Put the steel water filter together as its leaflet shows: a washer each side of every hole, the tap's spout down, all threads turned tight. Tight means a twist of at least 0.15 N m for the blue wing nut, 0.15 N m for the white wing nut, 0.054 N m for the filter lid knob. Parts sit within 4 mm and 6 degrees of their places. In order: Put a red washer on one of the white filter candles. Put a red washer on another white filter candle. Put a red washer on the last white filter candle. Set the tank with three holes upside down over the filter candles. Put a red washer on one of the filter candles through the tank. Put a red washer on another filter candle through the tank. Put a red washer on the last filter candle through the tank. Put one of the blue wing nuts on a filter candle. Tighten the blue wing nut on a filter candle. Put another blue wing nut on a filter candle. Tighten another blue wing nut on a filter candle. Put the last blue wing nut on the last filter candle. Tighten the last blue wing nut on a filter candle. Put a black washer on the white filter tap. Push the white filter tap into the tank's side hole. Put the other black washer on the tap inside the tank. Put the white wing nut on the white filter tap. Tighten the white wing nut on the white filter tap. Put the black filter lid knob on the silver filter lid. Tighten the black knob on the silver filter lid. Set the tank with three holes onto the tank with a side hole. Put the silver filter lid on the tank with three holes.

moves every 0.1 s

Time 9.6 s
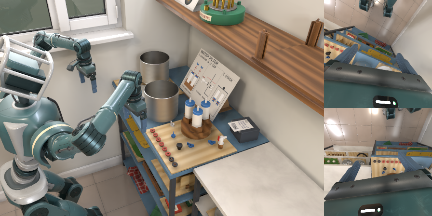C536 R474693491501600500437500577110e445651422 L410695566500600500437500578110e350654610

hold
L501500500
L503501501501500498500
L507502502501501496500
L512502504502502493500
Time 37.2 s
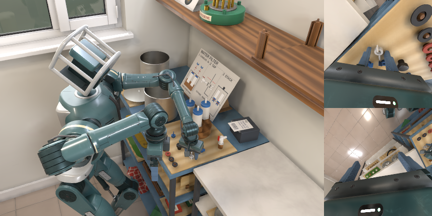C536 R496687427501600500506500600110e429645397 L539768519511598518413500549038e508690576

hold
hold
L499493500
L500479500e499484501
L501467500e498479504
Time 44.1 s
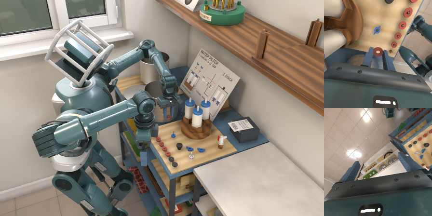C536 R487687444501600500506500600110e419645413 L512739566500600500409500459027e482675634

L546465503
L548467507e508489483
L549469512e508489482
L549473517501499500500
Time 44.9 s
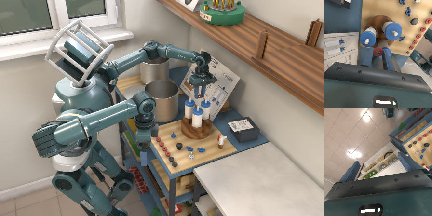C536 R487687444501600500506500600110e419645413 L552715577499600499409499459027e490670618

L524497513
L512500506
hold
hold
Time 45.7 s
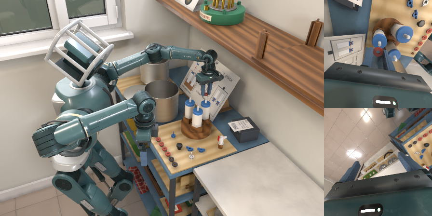C536 R487687444501600500506500600110e419645413 L559715580500600500409500458027e492671613

L502513492
L501512495
L500509498
L500507500
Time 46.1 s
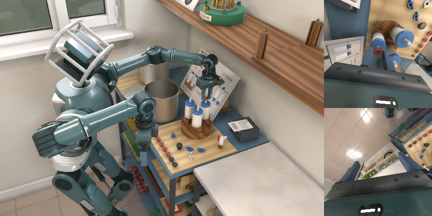C536 R487687444501600500506500600110e419645413 L560719577500600500409500458027e493673612

L500505500
hold
hold
hold
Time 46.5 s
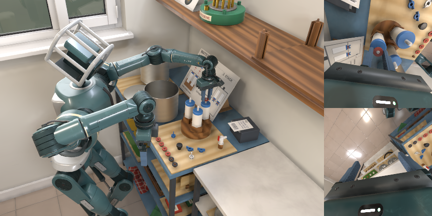C536 R487687444501600500506500600110e419645413 L560721577500600500409500458027e493674612

L500509500
L500517500500500500511
L500514501
hold
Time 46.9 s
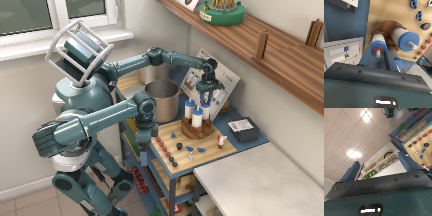C536 R487687444501600500506500600110e419645413 L560725577500600500409500458038e493676613

hold
L500500500
L500495500
L499487499
L491475497
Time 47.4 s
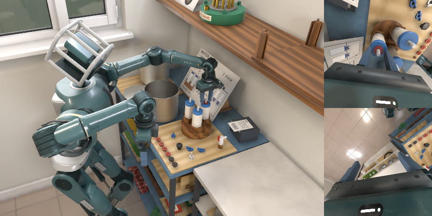C536 R487687444501600500506500600110e419645413 L560724578500600500409500458038e493675613

L480469496
L466473493
L454484491500500500503e482484529
L448497488e481489530
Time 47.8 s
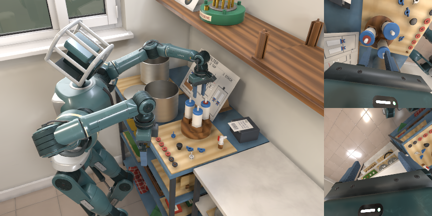C536 R487687444501600500506500600110e419645413 L546713575500600500409500459039e488668621

L446508486
L447517485
L449522486
L450525486
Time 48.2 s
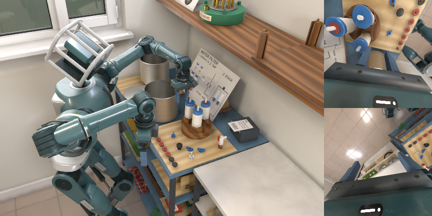C536 R487687444501600500506500600110e419645413 L527718570501600501409501459041e482668631

L451527486499500501500e494504510
L453529485
L455531486499500500503
L459536487
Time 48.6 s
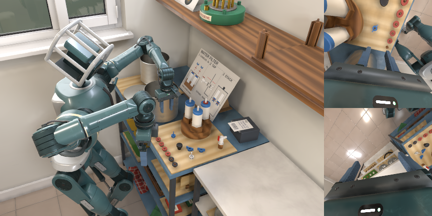C536 R487687444501600500506500600110e419645413 L505731563501600500409501458041e480670635

L464541488
L474547489e511515492
L484549492e513519488
L493540495e510516492
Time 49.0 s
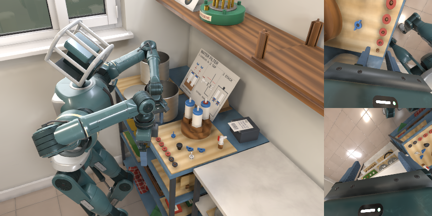C536 R487687444501600500506500600110e419645413 L493750559500600500409501458044e484677632

L497527498
L500513500
L500504500500501500500
hold
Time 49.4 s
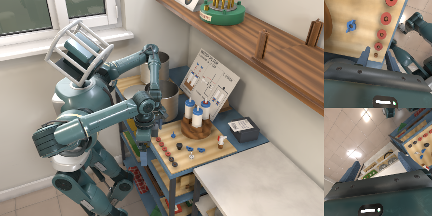C536 R487687444501600500506500600110e419645413 L493757559500600500409500458044e486680630

hold
L500511500500500500497
L500521500500500500496
L500524500
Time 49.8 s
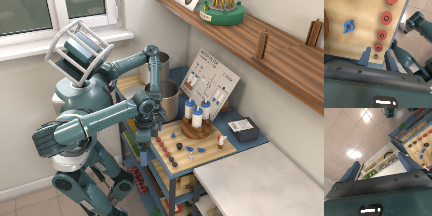C536 R487687444501600500506500600110e419645413 L492760559500600500409500459040e487682630

L500518499
L500510500
L500503500
hold
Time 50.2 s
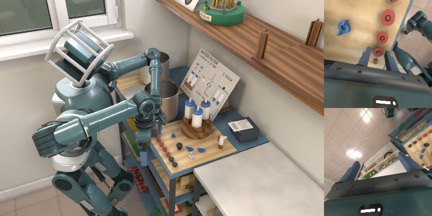C536 R487687444501600500506500600110e419645413 L493767559500600500409500459040e488685629

L500500500500500500477
hold
hold
hold
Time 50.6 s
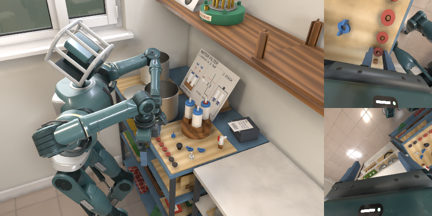C536 R487687444501600500506500600110e419645413 L493767559500600500409500459027e488685629

L500499500
L500494500
L502486500
L510474505
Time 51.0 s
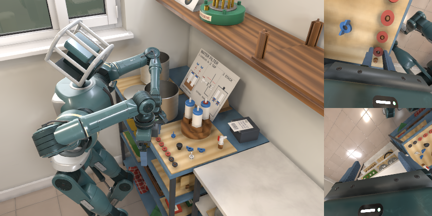C536 R487687444501600500506500600110e419645413 L493764559500600500409500459027e487684629

L520464510
L529459514
L532460516e488482511
L534460517e490483507
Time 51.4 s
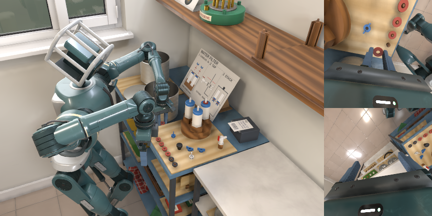C536 R487687444501600500506500600110e419645413 L503748564500600500409500459027e482677635

L535460517
L535461517
L535462518501499500500
L536463518
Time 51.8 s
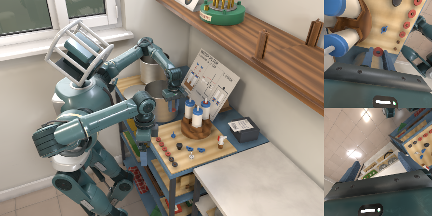C536 R487687444501600500506500600110e419645413 L518731571500600500409500459027e480672636

L537464518
L538465519
L537468519
L528478515
